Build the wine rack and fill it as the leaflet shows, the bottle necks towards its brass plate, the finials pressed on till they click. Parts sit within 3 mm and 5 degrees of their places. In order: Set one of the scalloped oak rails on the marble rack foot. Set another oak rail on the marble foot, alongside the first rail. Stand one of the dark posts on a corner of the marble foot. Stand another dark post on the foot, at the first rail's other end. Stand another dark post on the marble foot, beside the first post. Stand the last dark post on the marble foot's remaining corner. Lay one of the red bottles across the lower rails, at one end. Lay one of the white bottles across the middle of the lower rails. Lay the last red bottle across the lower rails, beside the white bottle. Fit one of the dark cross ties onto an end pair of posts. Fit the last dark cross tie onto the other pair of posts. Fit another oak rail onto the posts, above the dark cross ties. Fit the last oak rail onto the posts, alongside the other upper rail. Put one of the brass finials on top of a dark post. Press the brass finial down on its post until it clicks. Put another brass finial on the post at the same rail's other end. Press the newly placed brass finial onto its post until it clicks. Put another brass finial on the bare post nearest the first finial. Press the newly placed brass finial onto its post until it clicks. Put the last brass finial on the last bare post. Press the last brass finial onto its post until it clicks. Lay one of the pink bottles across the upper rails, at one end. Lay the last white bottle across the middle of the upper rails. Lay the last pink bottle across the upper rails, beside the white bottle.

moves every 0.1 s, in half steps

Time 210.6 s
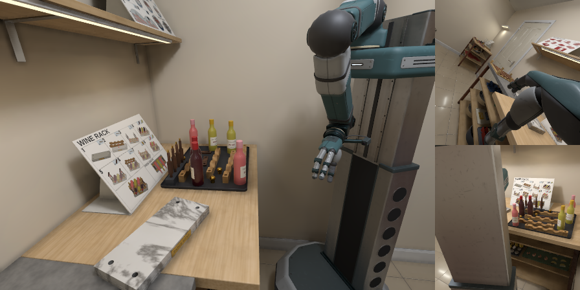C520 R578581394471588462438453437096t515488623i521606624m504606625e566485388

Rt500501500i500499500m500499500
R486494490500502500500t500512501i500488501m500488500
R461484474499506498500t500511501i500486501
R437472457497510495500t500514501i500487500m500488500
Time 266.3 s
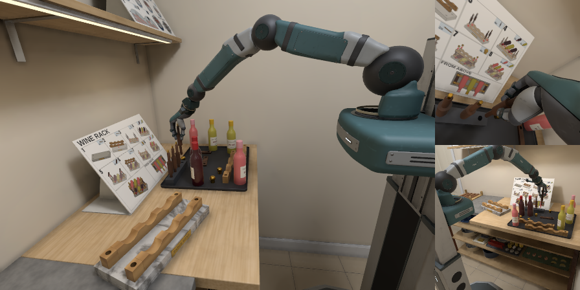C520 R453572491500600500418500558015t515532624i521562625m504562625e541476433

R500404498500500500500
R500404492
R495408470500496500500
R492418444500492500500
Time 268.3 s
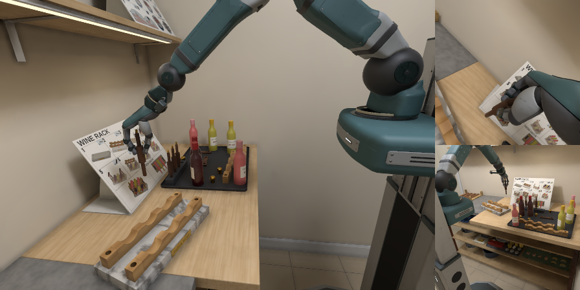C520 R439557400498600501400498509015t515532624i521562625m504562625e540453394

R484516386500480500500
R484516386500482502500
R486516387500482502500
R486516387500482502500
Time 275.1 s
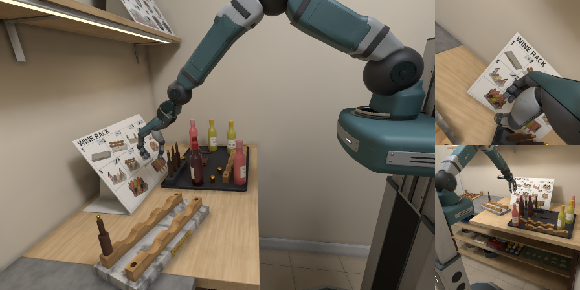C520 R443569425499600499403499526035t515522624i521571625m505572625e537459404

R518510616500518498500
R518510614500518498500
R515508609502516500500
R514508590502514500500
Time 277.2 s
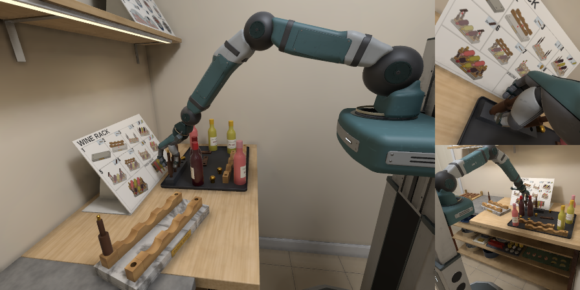C520 R447592454500600500409500541035t515522624i521571625m505572625e533478420

hold
Rt500505500i500495500m500494500
Rt500511500i500489500m500488500
Ri500488500m500488500
Rt500509500i500495500m500495500
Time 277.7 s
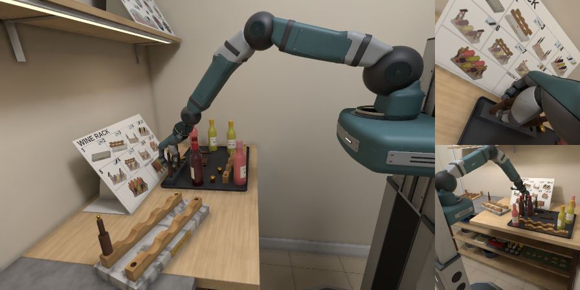C520 R447592454500600500409500541018t515530624i521563626m505562626e533478420

Rt500498500
Rt501503499i500497499m500499499
Rt501508497i499493497m500496498
Rt501512496i499492497
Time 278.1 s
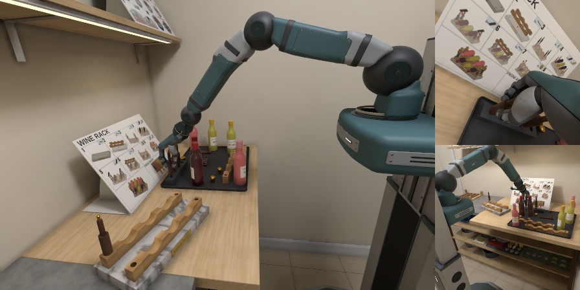C520 R447592454500600500409500541016t515530624i521561625m504561625e533478420

hold
Rt501512497i500492498m500496499
Rt501511497
hold
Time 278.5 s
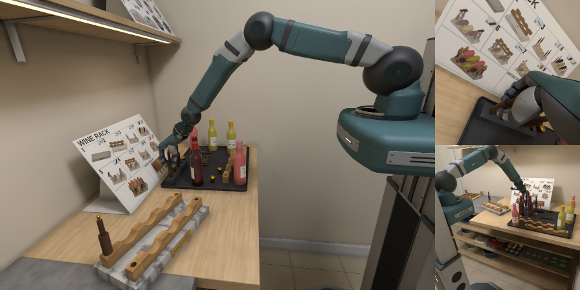C520 R447592454500600500409500541015t515531624i521561625m504561625e533478420

hold
R500470500
R500440498
R503414486500498500500
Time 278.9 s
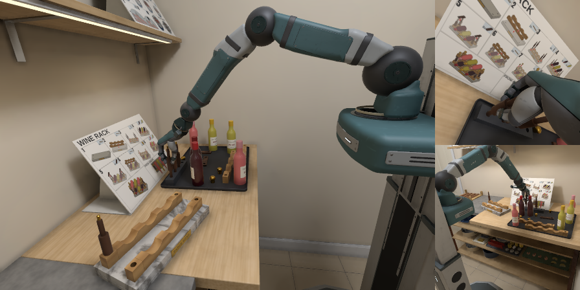C520 R447586454500600500409500541015t515531624i521561625m504561625e534473420

R510410470500496500500
R520428439500490500500
R529454412500486500500
R533470397500484500500
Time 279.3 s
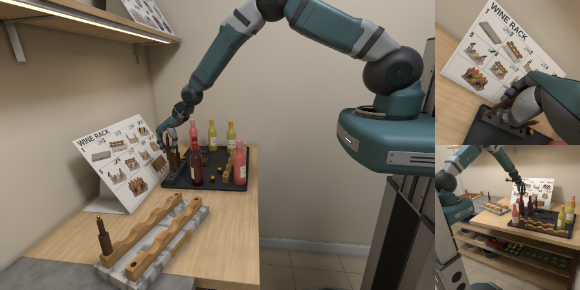C520 R451571443499600501406499535015t515531624i521561625m504561625e540459413

R534476393500482498500
R534478391500482498500
R532482393500482500500
R530502400500482500500
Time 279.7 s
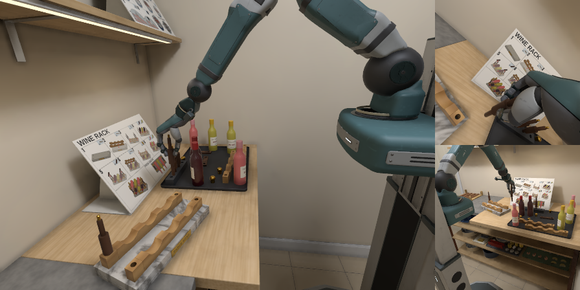C520 R458567421499600501403499523015t515531624i521561625m504561625e545449403

R526526414500484500500
R516544446500490500500
R504548476
R500532492
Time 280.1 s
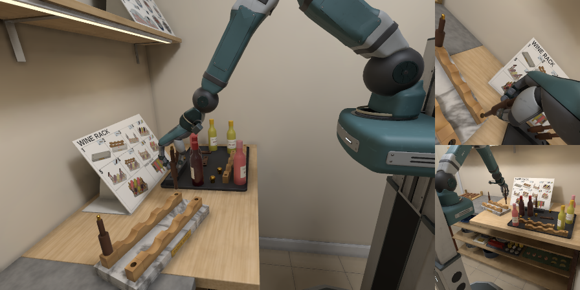C520 R462574409499600502401498515015t515531624i521561625m504561625e543451399

R501512496
R500500498
hold
hold
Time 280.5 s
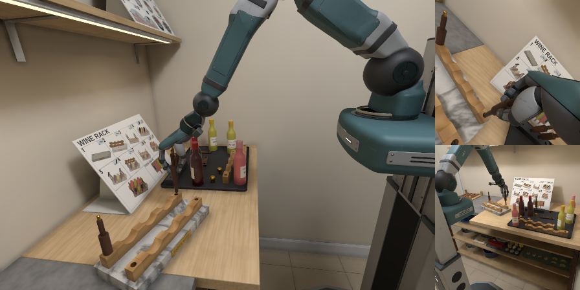C520 R462576409499600502401498515015t515531624i521561625m504561625e542452399

hold
hold
R500500502
hold
hold
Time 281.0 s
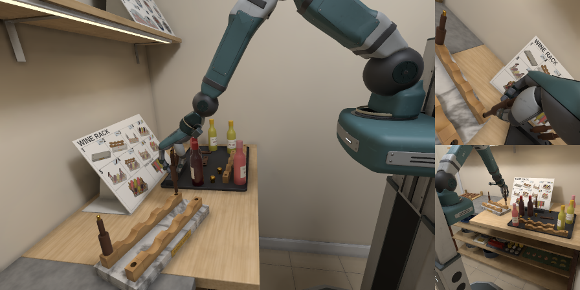C520 R462576409499600502401498515015t515531624i521561625m504561625e542452399

R500498500
hold
R500502500
R500508498
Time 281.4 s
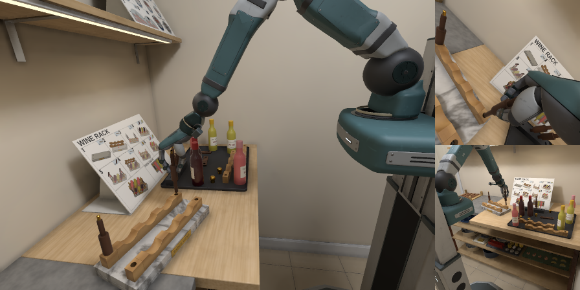C520 R462576409499600502401498515015t515531624i521561625m504561625e542452399

R498510500501498502500
R498510501
R500512502500500500500
R500512500
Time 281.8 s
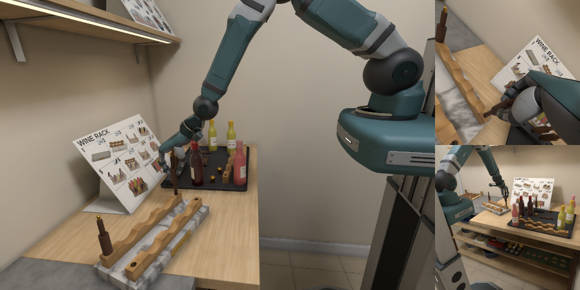C520 R461578409498600502401498515015t515531624i521561625m504561625e540453399

R500510498
hold
hold
hold
R502512500
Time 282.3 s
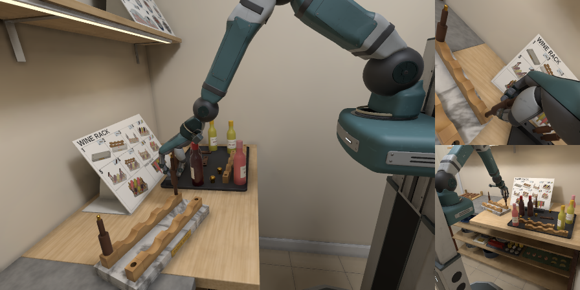C520 R461579409498600502401498515015t515531624i521561625m504561625e540454399

R504524501
R504528501500502500500
R502524500
R502522500
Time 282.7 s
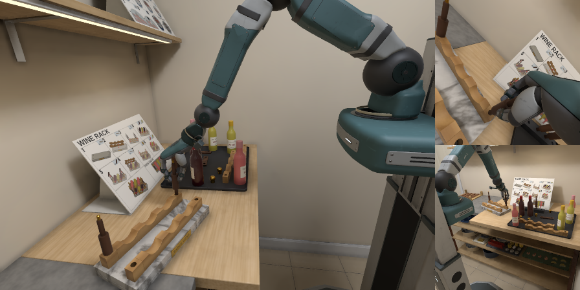C520 R462584409498600502401498515015t515531624i521561625m504561625e537457399

R502522500
R500522500
R500520500
R500512500
